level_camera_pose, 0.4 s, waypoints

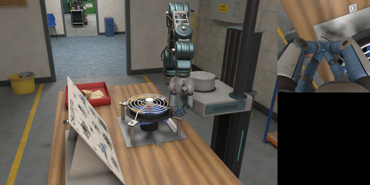R 173 471 931, 0 100 0, -66 0 76, 4, tips 0 -12 157, 12 0 157, 0 12 157, -12 0 157. Base. Camera 597, 0 38 92, 100 1 0
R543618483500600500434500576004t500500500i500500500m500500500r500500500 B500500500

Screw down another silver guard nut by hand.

R543618483500600500400500495005t500499500i499500500m500500501r500500499
